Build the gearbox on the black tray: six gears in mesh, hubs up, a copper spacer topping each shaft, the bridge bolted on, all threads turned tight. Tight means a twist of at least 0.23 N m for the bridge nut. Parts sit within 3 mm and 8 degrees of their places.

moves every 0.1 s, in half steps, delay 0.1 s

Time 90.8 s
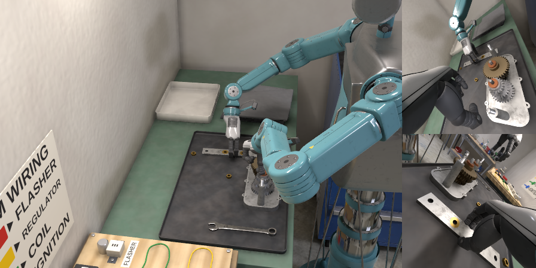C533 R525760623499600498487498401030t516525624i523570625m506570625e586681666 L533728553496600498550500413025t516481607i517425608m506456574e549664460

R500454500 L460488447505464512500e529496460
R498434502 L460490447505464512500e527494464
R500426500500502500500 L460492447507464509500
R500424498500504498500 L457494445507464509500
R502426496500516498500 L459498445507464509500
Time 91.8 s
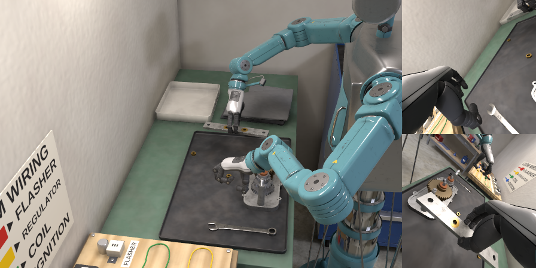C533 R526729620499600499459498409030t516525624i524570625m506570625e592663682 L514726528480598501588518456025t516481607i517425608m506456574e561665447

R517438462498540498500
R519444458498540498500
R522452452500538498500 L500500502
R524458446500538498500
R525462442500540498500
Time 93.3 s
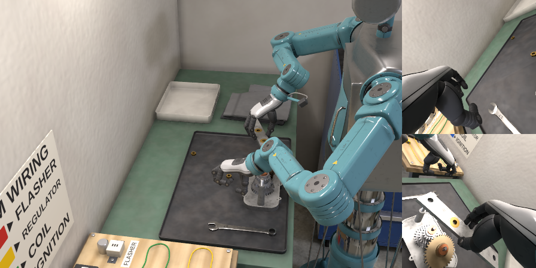C533 R545716579500600499400500491030t516525624i524570625m506570625e571675653 L514726528480598501588518457025t516481607i517425608m506456574e561665447

R510562479500538500500e503550444
R505552490500530500500
R504538496502520500500
R500520500
R500506500500502500500
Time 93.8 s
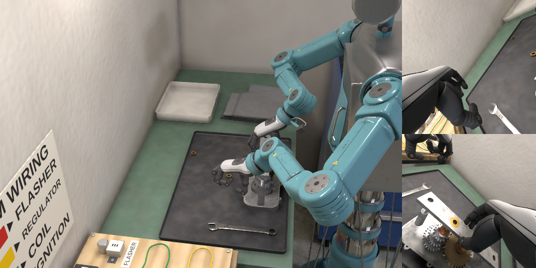C533 R547729575500600500402500518030t516525624i524570625m506570625e573684644 L514726528480598501588519457025t516481607i517425608m506456574e561665447

R500500500
hold
hold
R502502500502500502500
R502504502504498506500
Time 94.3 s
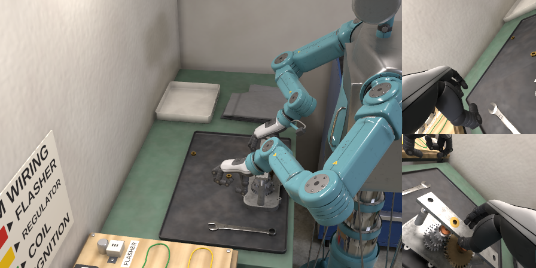C533 R547730575500600500402499518030t516525624i524570625m506570625e573684644 L514726528480598501588519457025t516481607i517425608m506456574e561665447

hold
hold
Rt501525492m499487495
hold
hold
R500500500
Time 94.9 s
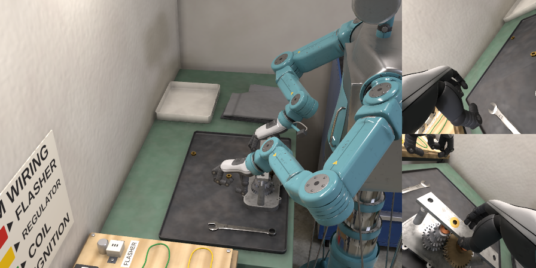C533 R547730575498600502402497517030t515525624i524570625m506570625e573685644 L514726528480598501588519457025t516481607i517425608m506456574e561665447

R500504500
R502506500
R502506500
R500508500
R500508500
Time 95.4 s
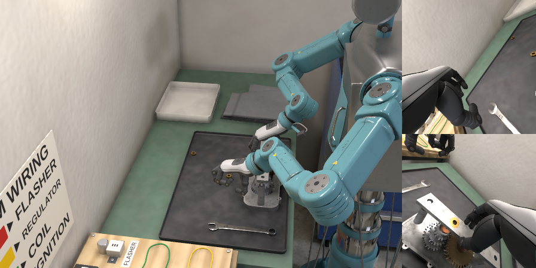C533 R547731575498600502402497517030t515525624i524570625m506570625e574685644 L514726528480598501588519457025t516481607i517425608m506456574e561665447

R500504500
hold
hold
R500500500
R500504500
R500508500
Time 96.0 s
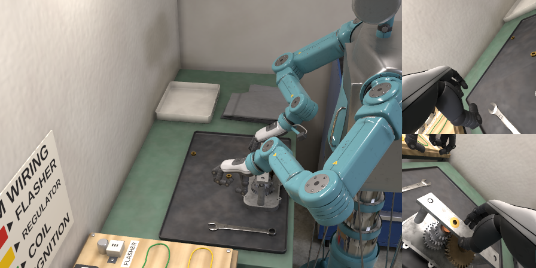C533 R547733575498600502402497517030t515525624i524570625m506570625e574686644 L514726528480598501588519457025t516481607i517425608m506456574e561665447

R500510500
R500510500500502500500
R500510500
R500512500
R500512500
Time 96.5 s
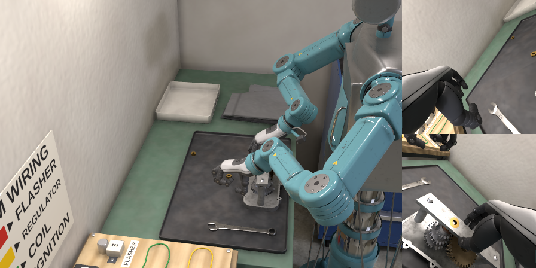C533 R547736575498600502402497518030t515525624i524570625m506570625e575687643 L514726528480598501588519457025t516481607i517425608m506456574e561665447

R500510500500500502500
R502506500
R502504500
hold
hold
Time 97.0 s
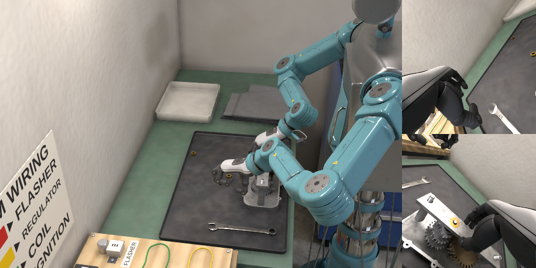C533 R547737575497600502402496518030t515525624i524570625m506570625e575688643 L514726528480598501588519457025t516481607i517425608m506456574e561665447

R500498500
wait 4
R500500500
Rt501513497i499493499m500494498 Lt501499500i500501500
Rt500501500i500499500m500499500 Lt500496499i500504499m500500499
R500498500t500499500i500501500m500501500 Lt500499500i500502500m500500501
Rt500499500i500502500m500501500 Lt500498499i500503499m500501500
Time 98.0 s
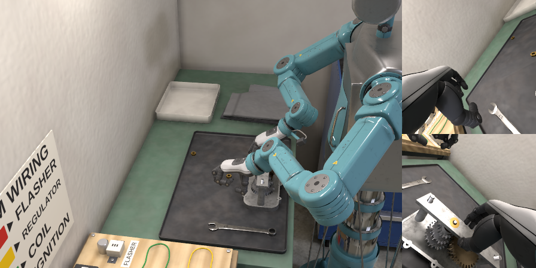C533 R547737575497600502402497518033t515523624i524571625m506571625e575688643 L514726528480598501588519457021t516478606i517428607m506456574e561665447

Rt500499500i500502500m500502500 L500490506500504500500t501493498i501507498m500500498
Rt500498500i500502500m500503500 L501472518498512498500t501500500i500500501m500499500
R500488502500500498500t500492500i500506500m500507500 L501466542496522496500t500496500i500504500m500500499
R498466504t500493500i500505500m500505500 L504478574494530495500t500502501i500497501m500500501
R486456523498496498500 L504496594493534493500i500498500
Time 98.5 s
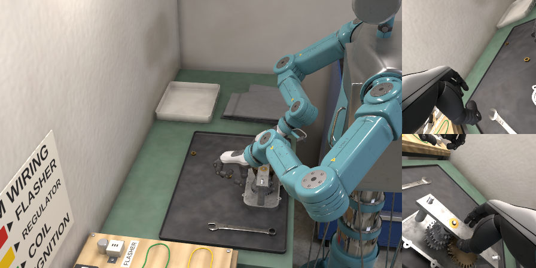C533 R547734576498600502402497518046t515517624i524577625m506578625e575687644 L514721536482598501582515444016t517475606i517432607m506456573e557664451

R468458555498492498500 L504512602493534493500m500500501e442506573
R454466580500490502500 L504524602496534494500
R449476590502490506500 L506532598496534494500
R447484593505490512500e531454584 L505542592496536494500
R449486592507490517500e536456577 L505548590496536494500
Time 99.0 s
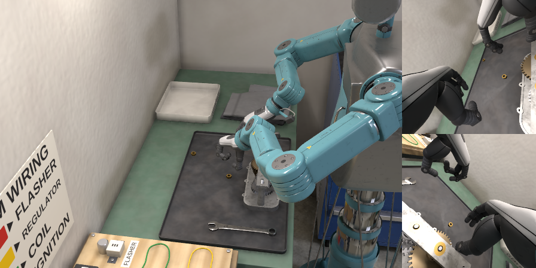C533 R536726594494600503401494510048t515515624i524578625m506578625e579676663 L515728562488599500561507421019t517477606i517429607m506456574e544667471

R449490592508490523500e544464571 L505554586497534492500
R451494594510490527500 L505560582497534492500
R451496594513490531500 L504568574498534494500
R451500592515490533500 L504576568500536494500
R453504588517492533500 L505580556500536494500
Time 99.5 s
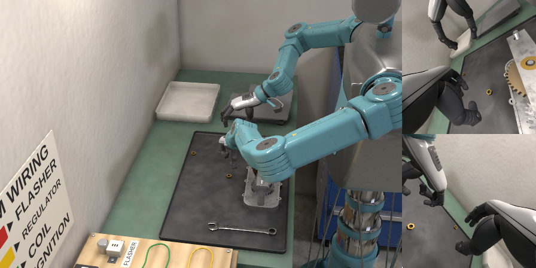C533 R522724619469594511405469499048t515515624i524578625m506578625e592669679 L517745583495600500534502406019t517477606i517429607m506456574e539671493

R458506582517492533500e542494527 L501580540500534494500
R465510567515492531500e534500517 L498574526500530494500
R474514548512492527500e523508508 L495558514500526496500
R484514529510496519500 L498540506500520498500
R493508513505498510500 L500518500
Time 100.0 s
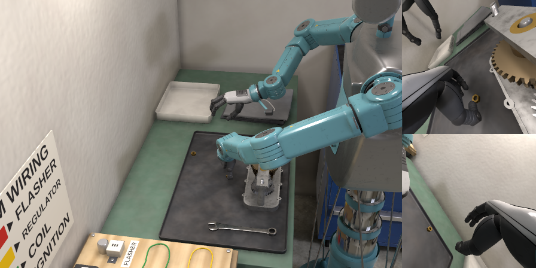C533 R513726635446582519416448488048t515515624i524578625m506578625e599670683 L517761590499600500509500400019t517477606i517429607m506456574e542677509

hold
hold
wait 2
Rt500498501i499504501m500497499
Rt500490501i497512501m499483490
Rt500482501i495521500m499469472
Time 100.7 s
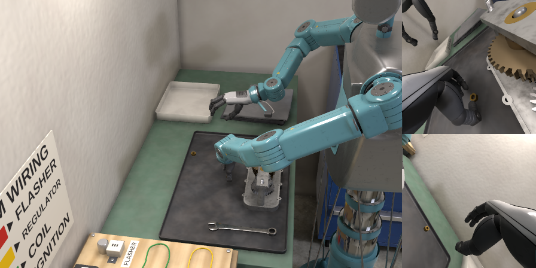C533 R512726635445581519416447487050t515513625i523581626m506576624e600670683 L517762589499600500508500400019t517477606i517429607m506456574e542678509

Rt501478498i495521498m500473461
Rt501483497i495514497m501485463
Ri496506498
hold
Rm500499497
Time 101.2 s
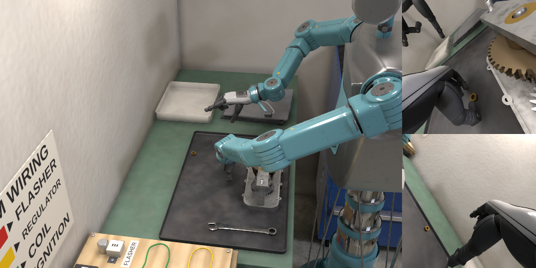C533 R512726635445581519416447487070t516489623i516604624m506544577e600670683 L517762589499600500508500400019t517477606i517429607m506456574e542678509

hold
Rm500500499
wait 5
R489500493497500492500t500508502i500498501 L502516500t500498500i500502500
R475504486495500484500t500510502i500493502 L502530500500502498500t501492500i501507500
R462520479490502477500i500489501 L502524500t501488500i501511500
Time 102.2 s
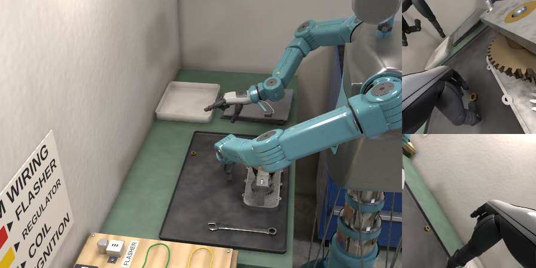C533 R511727634448583518415449488067t516492624i515604624m506544574e597670682 L517764589499600500508500400017t517476606i517430607m506456574e543680510

R458538475490502473500t500505500i500493501 Li501510500
R458548475487502469500t500503500i500496500 Li500504501
R462554477487502469500t499503500i500497500 Lt500505500i500500499
R464556481487502469500i500496500m500500499 L500506498t500504498i501503498m500500498
R471562484489502469500i500499500m500500499e450496456 Lt500500497i501506497m500500497
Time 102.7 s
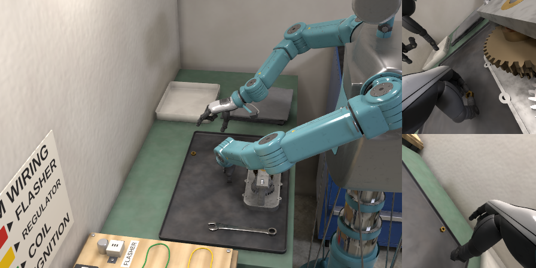C533 R502738628471595510404472494053t515500625i515593626m506544574e584670673 L517765590500600500507500400007t518469606i518438607m506456574e544681510

R475562488489502469500t500503500i500498500 Lt500497498m500500497
R481562490490502471500t500509501i500492501m500500498 L500500498t501494499i501506499m500500497
R488552495490502475500t501500500i500499500m500500501 L500490498i501507498m500500497
R492540499492502481500t500498499i500503499m500500501 L500478498t500494498i501508498m500500497e485476487
R496520500495500488500t500496499i500505499 L503454492t500494497i502509496m500500497e474458472
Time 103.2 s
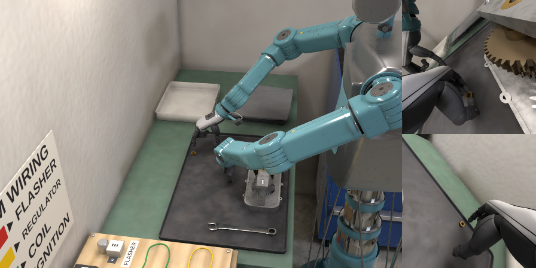C533 R497753625497600501400497497047t515504625i515588626m506544574e575671662 L517764589500600500507500400005t519468606i518440607m506456569e543679509

L510436481i502509496m500500497e468444456
R500500500 L521428464e469436440
L530430449m500500497e476436428
L537436439e486442421
L541440432
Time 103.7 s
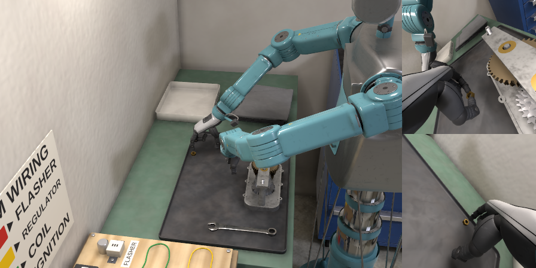C533 R497755625500600500400500497051t515502624i515592625m506544574e574671661 L522748581500600500507500400005t519468607i519441608m506456564e536664494

L544448430m500499499
L544454428
L546460424
L546462424
L544470426
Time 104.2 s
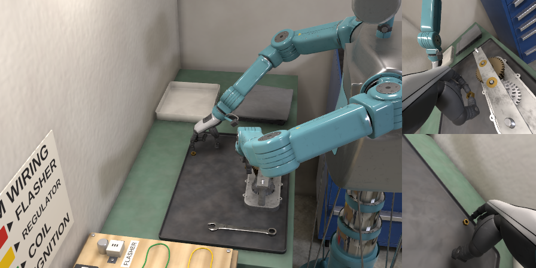C533 R497755625500600500400500497051t515502624i515592625m506544574e574671661 L534735562500600500507500400005t519468607i519441608m506455563e541656471

L541482432
L528498452
L518510472
L507510489
hold
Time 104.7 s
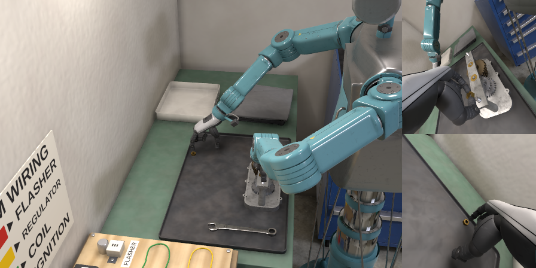C533 R497755625500600500400500497051t515502624i515592625m506544574e574671661 L541733550500600500507500400005t519468607i519441608m506455563e546655460

hold
L500502500
L500506498500500498500
L500510498500500494500
L500510498
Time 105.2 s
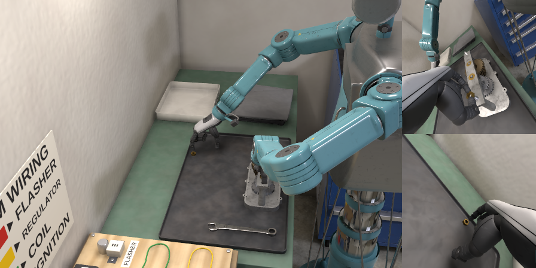C533 R497755625500600500400500497051t515502624i515592625m506544574e574671661 L542735549502600500507500400005t519468607i519441608m506455563e546655461

L500512500
L502512500
L500512500
L500512500
L500510500
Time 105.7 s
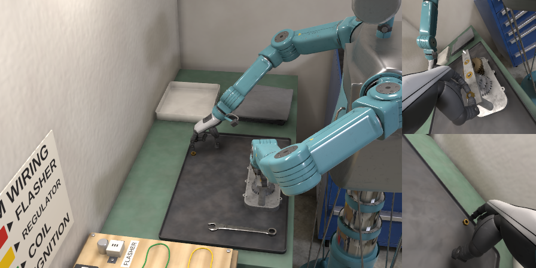C533 R497755625500600500400500497051t515502624i515592625m506544574e574671661 L542738549503600500507500400005t519468607i519440608m506455563e546657461

hold
L500500500
hold
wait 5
Re512520501
Re522538502
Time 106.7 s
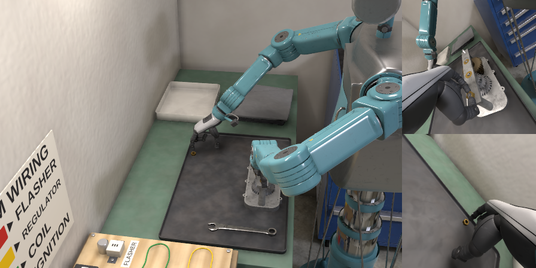C533 R497755625500600500400500497051t515502624i515592625m506544574e575672661 L542738549503600500507500400005t519468607i519441608m506455563e546657461

Re526546500
Re526544496
Re525544492 Lt499495497i501510495
Re525544488
Re523544486
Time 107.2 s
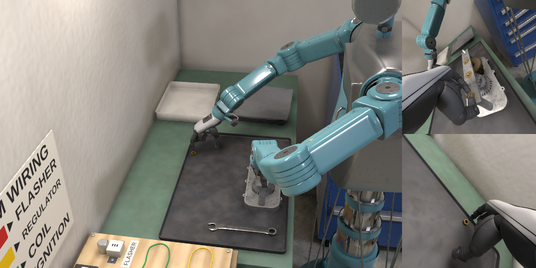C533 R497755625500600500400500497051t515502624i515592625m506544574e582683660 L542738549503600500507500400005t518468607i518441608m506455563e546657461

Re523542482
Re522542478 L498500498
Re522540474
Re522540470
Re519538466
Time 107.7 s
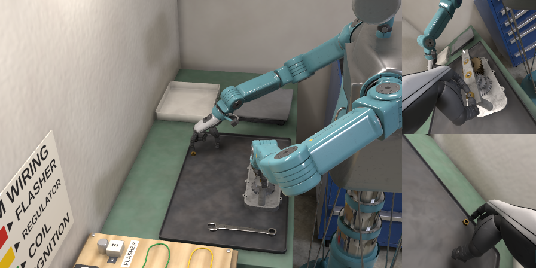C533 R497755625500600500400500497051t515502624i515592625m506544574e587694654 L542738549503600500507500400005t518468607i518440608m506455563e546657461

Re516532469
hold
hold
hold
hold
R500514500
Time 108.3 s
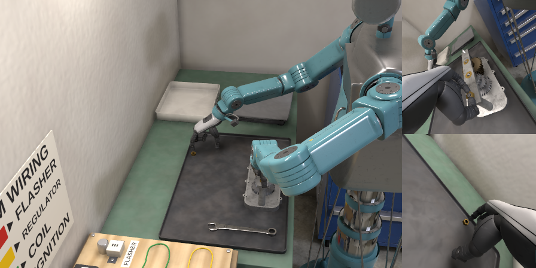C533 R497755625500600500400500497051t515502624i515592625m506544574e589698650 L542738549503600500507500400005t518468607i518440608m506455563e546657461

R500526500
R500524500
R500512498
R504504498
R510504497
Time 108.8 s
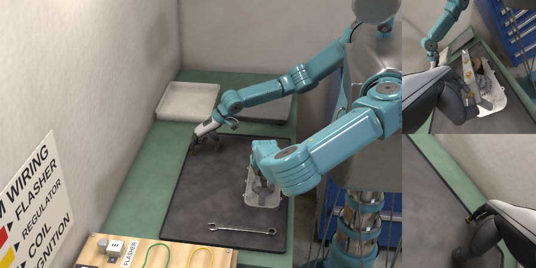C533 R497759625500600500400500497051t515502624i515592625m506544574e590699649 L542738549503600500507500400005t518468607i518440608m506455563e546657461

R516502497
R520500496
R526500496
R532502495
R534500493 Lt499495497i502510493
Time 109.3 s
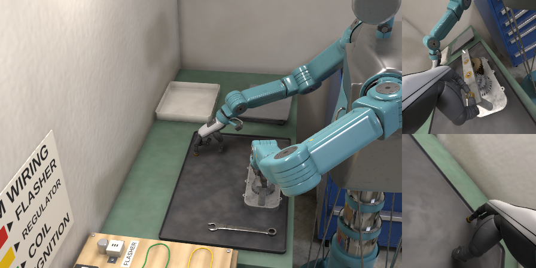C533 R502759624500600500400500497051t515502624i515592625m506544574e595701651 L542738549503600500507500400005t518468607i518440608m506455563e546657461

R532500493
R520502494
R508498497
R502484500 L500500500
R500470500
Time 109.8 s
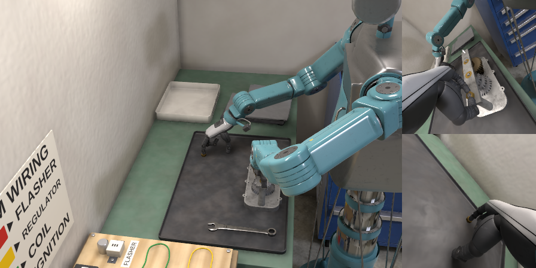C533 R508759623500600500400500497051t515502624i515592625m506544574e598702653 L542738549503600500507500400005t518468607i518440608m506455563e546657461

R498474500
hold
hold
hold
R494494500500496500500t500504497i500494494
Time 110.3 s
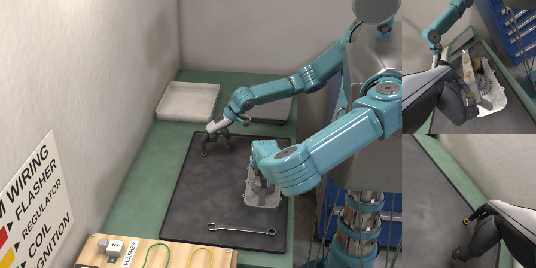C533 R508755623500600500400500497051t515502624i515592625m506544574e598701654 L542738549503600500507500400005t518468607i518440608m506455563e546657461

R488490499500492500500t500509490i500488485
R480494500500488500500t501513483i501488483
R474500500500486500500t501510486i501490489
R468506501500484500500t501510491i501492496
R468512501500484500500t500503497i500497499
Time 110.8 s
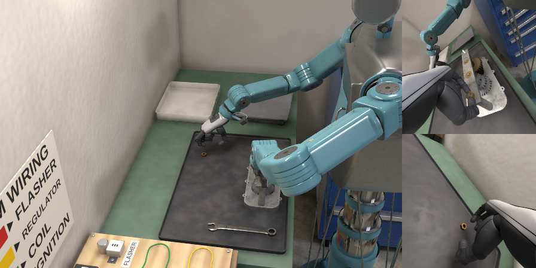C533 R502754623500600500401500486026t516518607i516574608m506544574e593698654 L542738549503600500507500400005t518468607i518440608m506455563e546657461

R472516500500484502500t500504499i500497500
R476518500500484502500t499500500i500499500
R478522502500484500500t500503499i501496499m500500498
R480524502500484500500t500502500i500499500m500500501
R490524499500486500500t500501500i500498500m500499500
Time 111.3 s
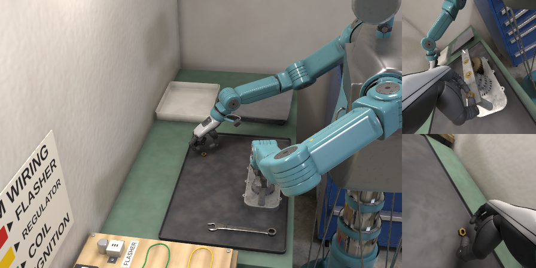C533 R496759623500600500404500472020t516522606i517570607m506544573e586695650 L542738549503600500507500400005t518468607i518440608m506455563e546657461

R496518500500490500500t501501500i500501500m500500501
R498508500i500501500
hold
hold
R502516498t500502500i500498500
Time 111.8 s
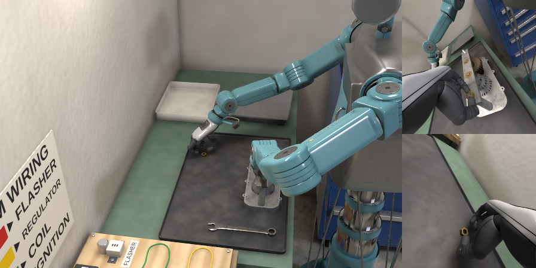C533 R495762623500600500405500467019t517523606i517571607m506544574e585695649 L542738549503600500507500400005t518468607i518440608m506455563e546657461

R502530498500498500500t501508500i501492500
R502524498t500511500i501489500
R500508500t500510500i501490500
Ri500496501
Rt500498500i500499500
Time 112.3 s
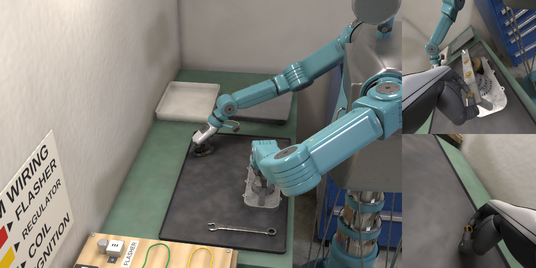C533 R495765623499600500406499466005t517533607i518561608m506544574e584695647 L542738549503600500507500400005t518468607i518440608m506455563e546657461

Rt500496498i501497498m500500498
Rt500499498i501494497m500500497
Rt500502498m500500497 Lt498495498i502511494
R502502500t501506498i501494498m500500497
R502492500t501506498i501493498m500500497
